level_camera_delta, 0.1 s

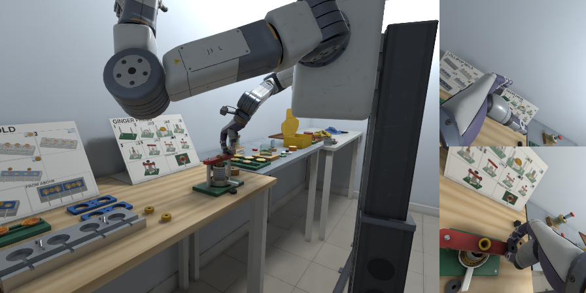R 40 223 1062, 0 100 -1, -55 1 83, 19, tips 15 30 124, 24 60 125, 6 67 125, -10 43 56, -22 42 51. L -221 -237 815, 17 34 93, 98 -10 -15, 96, tips 15 12 123, 21 -106 124, 4 -106 125, -13 -107 122, -28 -104 102. Base. Camera 368, 0 19 98, 100 -1 0

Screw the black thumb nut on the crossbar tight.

R505500504500501499502t500498500i500502500m499502500r500500500l501499500 L502499502500500500500 B500500500
